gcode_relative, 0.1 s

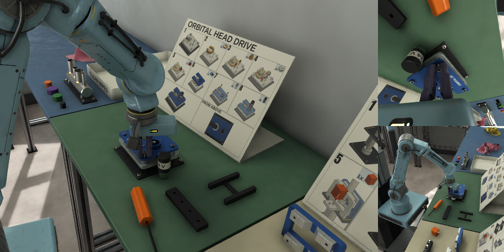R 405 177 67, 1 0 -100, -97 24 -1, 9. Base. Camera 221 -458 542, 36 77 -52, 92 -40 5

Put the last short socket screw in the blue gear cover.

G91 G1 X0.1 Y0.8 Z0.0 A0.0 B-0.1 C-11.2 S0.4
